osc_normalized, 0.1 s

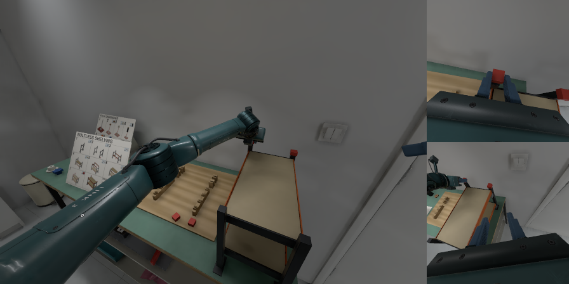R 406 -326 449, 75 14 -65, 21 -98 2, 40. L 729 -57 295, 75 -18 -64, -24 -97 0, 25. Base. Head 10 26. Camera 120 16 574, 88 15 -44, 17 -99 0

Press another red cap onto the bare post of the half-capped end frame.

[0.000, 0.000, 0.000, 0.000, 0.000, 0.000, 0.28, -0.010, 0.006, -0.004, 0.000, 0.000, 0.000, 1.00, 0.000, 0.000, 0.000, 0.000, 0.000]
